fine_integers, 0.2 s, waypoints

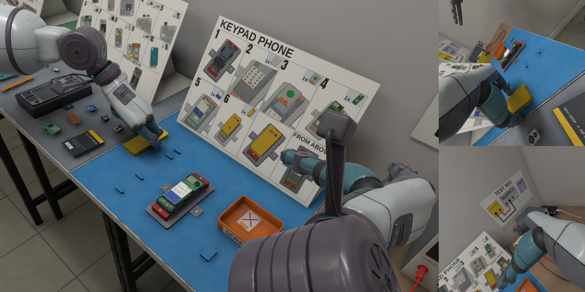R 664 -257 293, 66 60 -45, 63 -77 -11, 119, tips 21 -14 152, 30 130 154, 6 130 155. L 703 206 20, 34 -1 -94, 0 100 -1, 34, tips 21 -20 153, 21 -95 155, 9 -54 93. Camera 321 -302 586, 59 43 -68, 65 -75 9
66353,-25742,29337,-22514,-7165,-13162,11900,2128,-1355,15192,2995,12956,15361,574,13024,15452,70325,20615,2030,7,27903,-169,3435,2131,-1953,15340,2144,-9465,15482,868,-5393,9307

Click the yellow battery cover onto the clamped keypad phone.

66365,-25748,29338,-22517,-7160,-13154,11900,2125,-1353,15192,2996,12954,15362,572,13023,15453,70321,20614,1967,9,27910,-162,3067,2171,-2013,15333,2244,-8865,15482,865,-5386,9310
